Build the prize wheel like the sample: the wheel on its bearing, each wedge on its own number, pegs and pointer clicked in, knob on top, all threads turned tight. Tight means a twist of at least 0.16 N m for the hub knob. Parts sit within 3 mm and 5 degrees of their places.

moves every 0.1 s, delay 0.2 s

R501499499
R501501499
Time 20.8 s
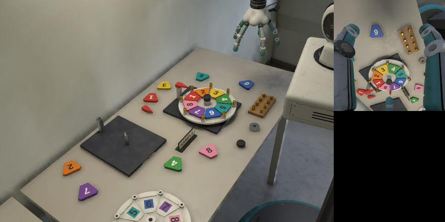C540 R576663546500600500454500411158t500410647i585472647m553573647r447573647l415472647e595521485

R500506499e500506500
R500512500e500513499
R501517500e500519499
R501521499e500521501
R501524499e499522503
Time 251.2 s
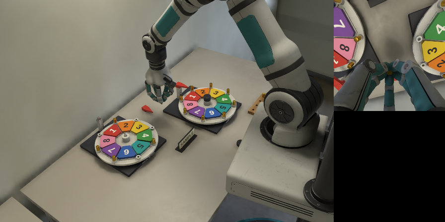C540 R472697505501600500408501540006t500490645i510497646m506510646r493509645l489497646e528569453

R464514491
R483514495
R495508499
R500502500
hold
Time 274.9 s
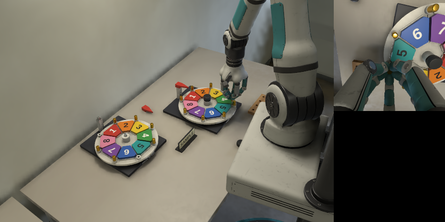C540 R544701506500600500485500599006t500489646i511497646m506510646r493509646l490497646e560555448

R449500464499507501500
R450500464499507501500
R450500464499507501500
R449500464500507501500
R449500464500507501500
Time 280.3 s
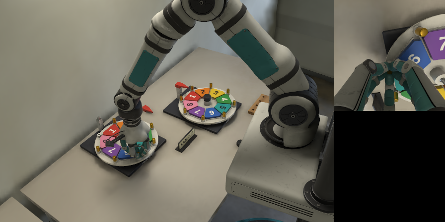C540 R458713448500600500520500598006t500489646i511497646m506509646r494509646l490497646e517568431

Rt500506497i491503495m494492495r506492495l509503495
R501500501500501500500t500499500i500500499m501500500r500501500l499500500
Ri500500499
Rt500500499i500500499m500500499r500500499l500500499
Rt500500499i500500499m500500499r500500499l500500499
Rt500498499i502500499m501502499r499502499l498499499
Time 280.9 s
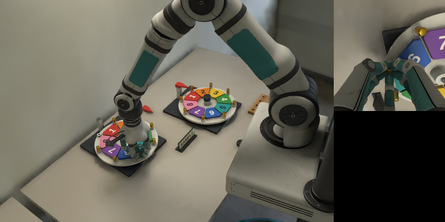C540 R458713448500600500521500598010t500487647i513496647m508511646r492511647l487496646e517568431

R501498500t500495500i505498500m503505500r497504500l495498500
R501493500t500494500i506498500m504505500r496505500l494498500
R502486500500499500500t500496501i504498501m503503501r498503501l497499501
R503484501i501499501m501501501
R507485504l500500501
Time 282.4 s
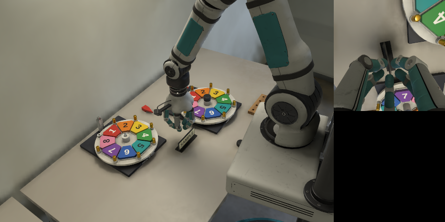C540 R503702475499600500521500598022t500481647i518494647m511515647r489515647l482494647e546555438

R555499535
R555500535
R555500536
R555500536
R555500535
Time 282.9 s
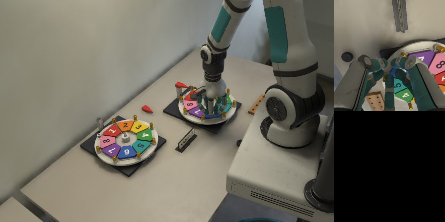C540 R534702493499600500521500598022t500481647i518494647m511515647r489515647l482494647e558554444

R555501535
R555500536
R555500536
R555501536
R555503535
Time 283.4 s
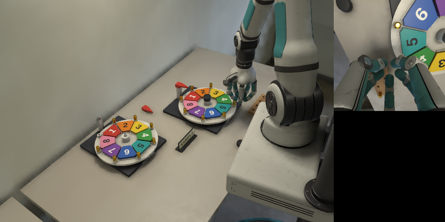C540 R564703512499600500521500598022t500481647i518494647m511515647r489515647l482494647e569556453

R555505535
R553509535
R544517529
R532524521
R517526512
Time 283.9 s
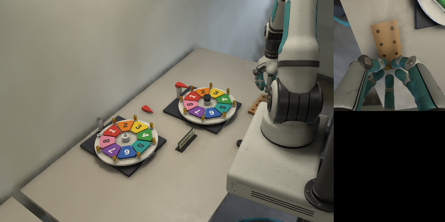C540 R593707529499600500521500598022t500481647i518494647m511515647r489515647l482494647e582565466

R505524504
R500521500
R499517499
R499509499
R500502500
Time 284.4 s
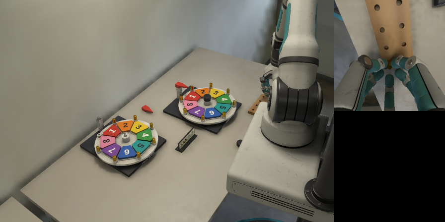C540 R598720532500600500521500598022t500481647i518494647m511515647r489515647l482494647e586573476

hold
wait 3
R498499498
hold
hold
R499499499
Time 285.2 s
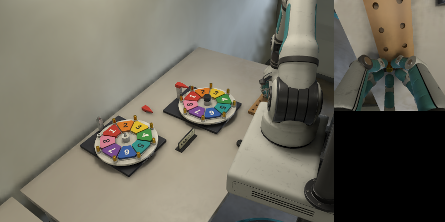C540 R598721532500600500520500598022t500481647i518494647m511515647r489515647l482494647e585573476

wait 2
R500499498t500504500i497501500m498497500r502497500l503501500
R499499498t500506500i495502500m497496500r503495500l505502500
R499499498500501500500i495502500m497496500l505502500
Rt500506500i494502500m497495500r504495500l506502500
Rt500506500i494502500m497495500r504495500l506502500
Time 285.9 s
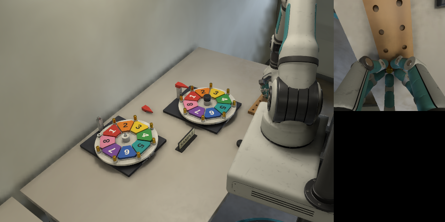C540 R597721531500600500521500598015t500485647i515495647m509513647r491512647l485495647e585573476

Rt500501499i496501499m497495499r501499499l504501499
Rt500510494i486505491m492489492r508488491l514504491
Rt500519487i474508480m484479481r516478480l525508480
Rt500526481i467511470m480472471r521471471l533511470
R500498500t500524482i468511472l532511472
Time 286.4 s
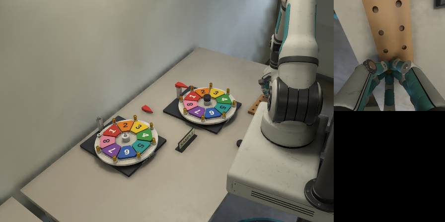C540 R597721531500600500521500598008t500488647i511496647m507510647r493510647l489496647e585573476

R500493500500499500500m481473473
R500487499t500523483l532510473
R499484498
R496482498
R486474496t500520485i472509475m482476475r518475474l528509475
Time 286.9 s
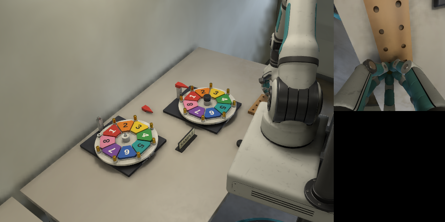C540 R597717531500600500520500598003t500491645i509497646m506508646r494508646l491497645e585571473

R474466492l529509475
R470473490500499500500t500499503i500500502m500500502r500499502l500499502
R482489493t500500503i498500502m499498502r501498502l502500502
Rt500502501i496501502m498497501r502497501l504501502
Rt500507499i492502501m495493501r505493501l508502501
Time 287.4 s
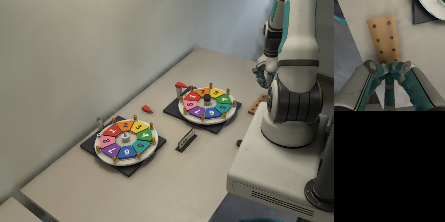C540 R587704528500600501520499598005t500490647i510497647m506509647r494509647l490497647e578563464

Rt500507496i491503495m494492495r506491495l509503495
R500499499t500505496i493502494m495494494r504493494l507502494
Rt500499497i501500495m500500495r500500495l499500495
R502497500t500493498i507498497m504505497r496505496l493498497
R506494501t500492499i508498498m504506498r496506498l492498498
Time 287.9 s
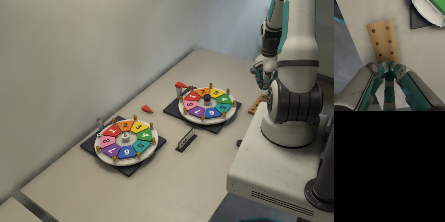C540 R587704528500600500520500598005t500489648i510497649m506508649r494508649l490497649e578563464

R516500504t500494500i506498499r496505499
R526512508
R524522508
R514525505
R505524501500500499500
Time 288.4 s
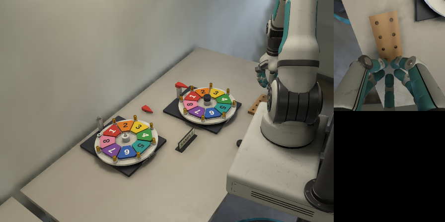C540 R595707531499600500520500598020t500482647i517494646m510514646r490515646l483495646e583566468

R501521499
R500518499
R500514499
R500509499
hold
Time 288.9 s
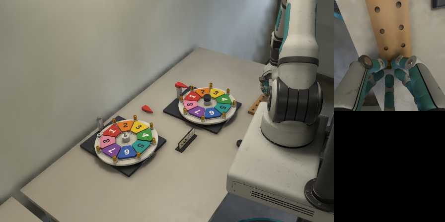C540 R597719531500600500520500598021t500482647i517494646m511515646r489515647l482495646e585573476

hold
R499499498t500501500l501500500
R499499498t500504500i497501500m498497500r502497500l504501500
R500499499500501500500t500505500i496501500m497496500r503496500l505501500
R500499499t500505500i496501500r503496500l505501500
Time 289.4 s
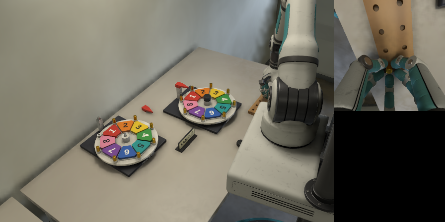C540 R597721531500600500520500598020t500482647i517494646m511515646r489515647l482495647e585573476

Rt500505500i495502500m497496500r503496500l505501500
Rt500505500i495502500m497496500r503496500l505502500
Rt500500499i495502500m500499500r501499500l505502500
Rt500505497i494502496m496494496r504494496l507502496
Rt500515491i481506487m487483486r512483486l520506486
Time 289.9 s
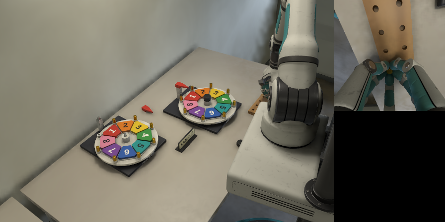C540 R597721531500600500521500598010t500488648i512496647m508511648r492511648l488496648e585573476

R500499499t500523485i471509476m481474476r519474476l530509475
R500491499t500525482i468510472m479472471r520472472l533510471
R500483499500499500500t500524483i469510473m479472472l532510472
R499481499
R499482499
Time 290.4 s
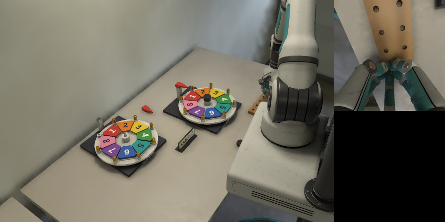C540 R597718531500600500520500598006t500490646i511497646m507509646r494509646l490497646e585571474

R495478498
R488473496
R471471491
R454474485500499500500
R443481482500497500500
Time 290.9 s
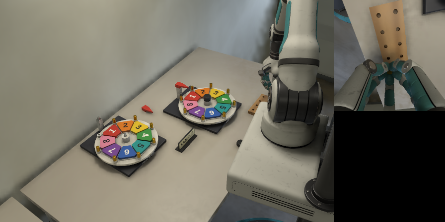C540 R593706530500600500520500598006t500490646i511497646m507509646r494509646l490497646e580564465

R440490481500497500500
R439496481500497501500
R439499481500496501500
R439500480500495501500
R439500480500495501500
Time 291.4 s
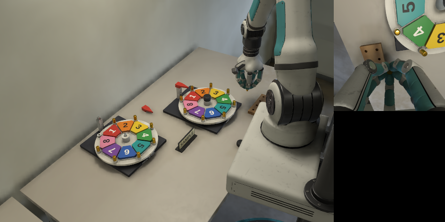C540 R561699521501600500515500599006t500490646i511497646m507509646r494509646l490497646e566558456

R439500480500495501500
R439501481499495501500
R439501481499496501500
R439500481500496501500
R439500480500495501500
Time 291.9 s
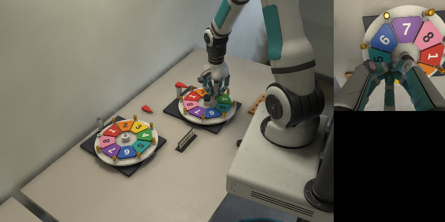C540 R527700512501600500506500600006t500490646i511497646m507509646r494509646l490497646e553558453

R439501480500495501500
R439501481500495501500
R439501481500495501500
R439500482500496501500
R440500481499496501500
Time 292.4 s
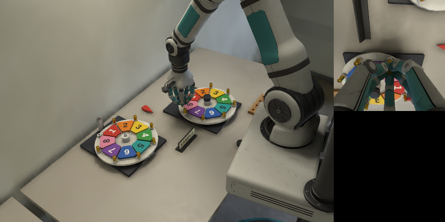C540 R493700502501600500497500600006t500490646i511497646m507509646r494509646l490497646e537563451

R440500481499495501500
R440500481500495501500
R440500481500495501500
R440500481500495501500
R440501481500496501500
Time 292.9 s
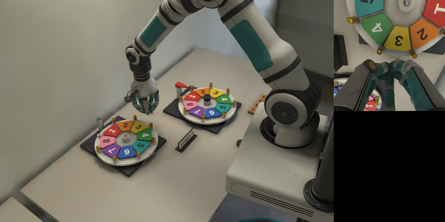C540 R458700492501600500488500599006t500490646i511497646m507509646r494509646l490497646e520572449

R441502481500497501500
R443503482500498501500
R448505484
R463507489500499501500
R479507494
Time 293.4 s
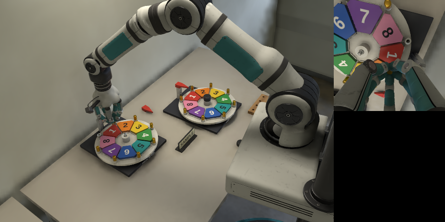C540 R425702483501600500482500598006t500490646i511497646m507509646r494509646l490497646e503589446

R492504498
hold
hold
hold
Ri470511474m479473472r518472473l532509472
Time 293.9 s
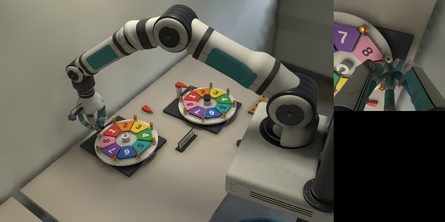C540 R416705481500600500482500598006t500490646i511497646m507509646r494509646l490497646e500595445

R502498501
R503498502
hold
hold
hold
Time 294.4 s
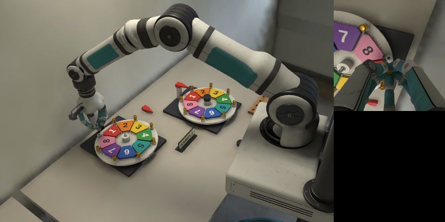C540 R416705481500600500482500598006t500490646i511497646m507509646r493509646l490497646e500594446

R501505499
R502510498
R502510498
R501508498
R501506499
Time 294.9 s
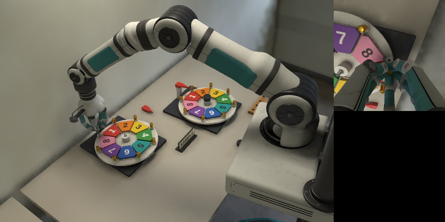C540 R416708480500600500482499598006t500490646i511497646m507509646r493509646l490497646e499596446

R502505500
R502503501
R502503501
hold
hold
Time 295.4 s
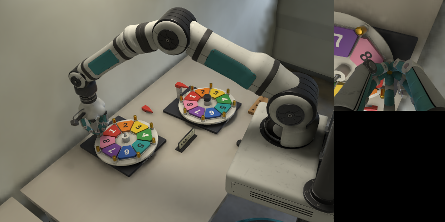C540 R416711480500600501482499598006t500490646i511497646m507509646r493509646l490497646e498597446

R501501500
hold
hold
R501504500
R501508500
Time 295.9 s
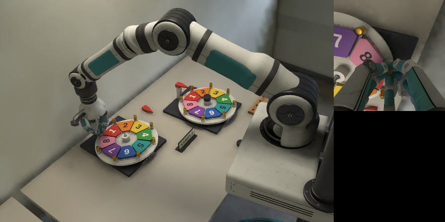C540 R416711480500600501482499598006t500490646i511497646m507509646r493509646l490497646e498597446

R501511501
R501513501t500523484r519473474l532510472
R501514500t500524483i469510474m480473473r520473473l531510473
R501515500
R501513500
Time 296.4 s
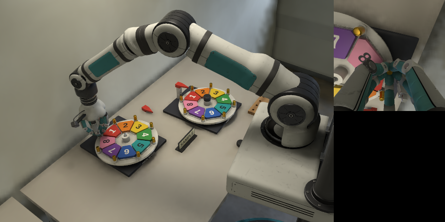C540 R416713480500600501482499598006t500490646i510497646m507509646r493509646l490497646e497599446

R501511500
R501508500
R501504500
R501500500
R502497500
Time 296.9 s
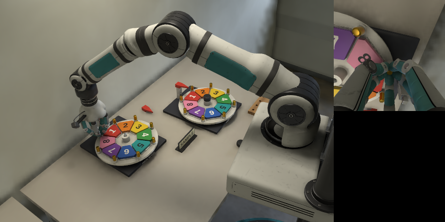C540 R416713480500600501482499598006t500490646i510497646m507509646r493509646l490497646e497599446

R502497500
hold
R501498500
hold
hold
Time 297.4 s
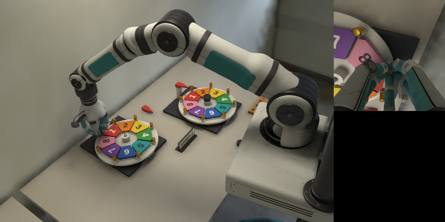C540 R416713480500600500482500598006t500490646i510497646m507509646r494509646l490497646e498598446

hold
Rt500515491i480507486m487482486r513482486l521507486
Rt500503499i496501498m498497498r502497498l504501498
R501499501500501500500t500499500i501500500m500501500r500501500l499500500
hold
Rt500499499i500500499m500500499r500500499l500500499
Ri500500499m500500499r500500499l500500499
Rt500496499i503499499m502503499r498503499l497499499
Rt500494500i505498500m503504500r497504500l495498500
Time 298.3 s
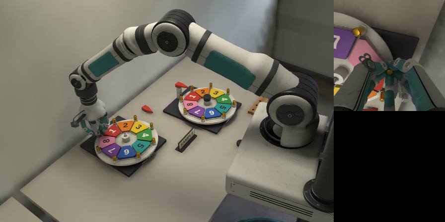C540 R416712480500600501482500598011t500487646i513496646m508511646r492511646l487496646e498598446

R501494500i505498500m503504500r497504500l495498500
R501488500499499500500i503499501m502502501r498502501
R501479500
R501473501
R502477500
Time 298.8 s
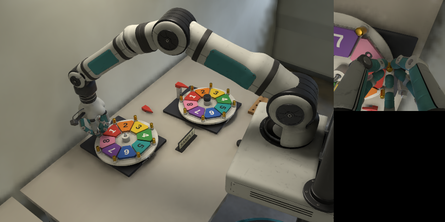C540 R416708480500600500482500598022t500481646i518494646m511515647r489515647l482494646e499596446

R502485501
R502492501
hold
R501499500
hold
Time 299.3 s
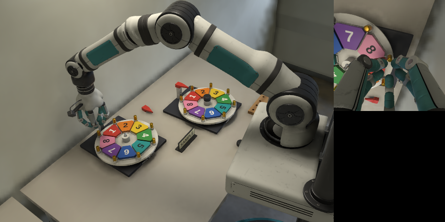C540 R416701480500600500482500598022t500481646i518494646m511515647r489515647l482494646e501592445

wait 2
R504494505t500496500i504499500m502503500r498503500l496499500
R509489511500497500500t500493500i507498500m504506500r496506500l493498500
R518491522500485500500t500490501i510497501m506509500r494508500l490497501
R526496530500472500500t500490501i510497501m506509500r494509500l490497501
R527499533500463500500t500493500i507498500
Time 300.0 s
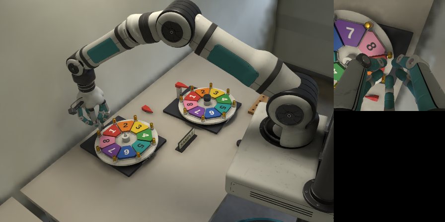C540 R419698483500600500477500597030t500476646i522493646m514518647r487519647l478493646e503590447

R525502530500457500500
R523503528500455500500m501501500r499501500
R523504528500455500500
R524505528500454500500
R524506529500454500500
